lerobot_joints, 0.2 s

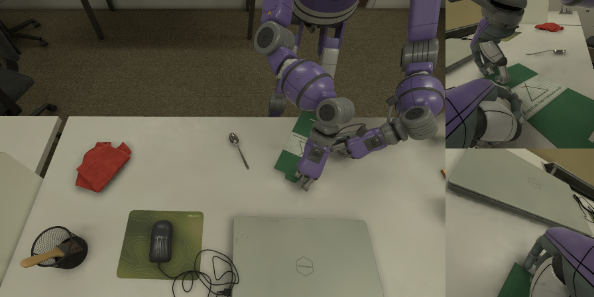R joints 78 3 -49 59 12 -78 58, 639 -37 5, -13 4 -99, 94 -31 -14, 26, tips 16 19 106, 16 77 109, 6 43 74, -10 40 66. L joints 57 17 -21 75 68 -76 -23, 517 55 3, -36 -37 -86, -71 71 -1, 0, tips 33 -78 94, 28 -107 122, 6 -40 64, -10 -38 59. Torso joints 395. Base. Camera 1007 -232 718, -51 -9 -86, -16 99 -1
{"right_j1.pos": 78.5, "right_j2.pos": 3.4, "right_j3.pos": -49.0, "right_j4.pos": 58.7, "right_j5.pos": 12.3, "right_j6.pos": -77.6, "right_j7.pos": 57.6, "right_grip.pos": 27, "right_thumb_x.pos": 16.1, "right_thumb_y.pos": 18.9, "right_thumb_z.pos": 106.4, "right_index_x.pos": 15.9, "right_index_y.pos": 76.9, "right_index_z.pos": 108.5, "right_middle_x.pos": 6.3, "right_middle_y.pos": 43.4, "right_middle_z.pos": 74.4, "right_ring_x.pos": -9.9, "right_ring_y.pos": 40.4, "right_ring_z.pos": 66.1, "left_j1.pos": 57.5, "left_j2.pos": 17.1, "left_j3.pos": -21.4, "left_j4.pos": 74.6, "left_j5.pos": 67.9, "left_j6.pos": -75.8, "left_j7.pos": -22.7, "left_grip.pos": 0, "left_thumb_x.pos": 33.0, "left_thumb_y.pos": -78.5, "left_thumb_z.pos": 94.1, "left_index_x.pos": 28.4, "left_index_y.pos": -107.0, "left_index_z.pos": 122.4, "left_middle_x.pos": 5.6, "left_middle_y.pos": -40.1, "left_middle_z.pos": 63.6, "left_ring_x.pos": -10.1, "left_ring_y.pos": -37.7, "left_ring_z.pos": 58.7, "t1.pos": 394.5, "forward.pos": 0.0, "left.pos": 0.0, "turn_left.pos": 0.0}

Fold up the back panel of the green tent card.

{"right_j1.pos": 78.6, "right_j2.pos": 4.1, "right_j3.pos": -48.5, "right_j4.pos": 62.3, "right_j5.pos": 12.6, "right_j6.pos": -80.9, "right_j7.pos": 57.6, "right_grip.pos": 25, "right_thumb_x.pos": 16.3, "right_thumb_y.pos": 19.0, "right_thumb_z.pos": 106.4, "right_index_x.pos": 16.9, "right_index_y.pos": 72.4, "right_index_z.pos": 107.3, "right_middle_x.pos": 6.2, "right_middle_y.pos": 43.2, "right_middle_z.pos": 75.1, "right_ring_x.pos": -9.9, "right_ring_y.pos": 40.4, "right_ring_z.pos": 66.0, "left_j1.pos": 57.8, "left_j2.pos": 17.1, "left_j3.pos": -22.1, "left_j4.pos": 74.0, "left_j5.pos": 66.9, "left_j6.pos": -76.2, "left_j7.pos": -21.9, "left_grip.pos": 0, "left_thumb_x.pos": 32.9, "left_thumb_y.pos": -78.2, "left_thumb_z.pos": 95.0, "left_index_x.pos": 23.6, "left_index_y.pos": -101.1, "left_index_z.pos": 123.9, "left_middle_x.pos": 5.5, "left_middle_y.pos": -40.2, "left_middle_z.pos": 63.4, "left_ring_x.pos": -10.0, "left_ring_y.pos": -36.9, "left_ring_z.pos": 59.4, "t1.pos": 394.3, "forward.pos": 0.0, "left.pos": -0.2, "turn_left.pos": 0.0}
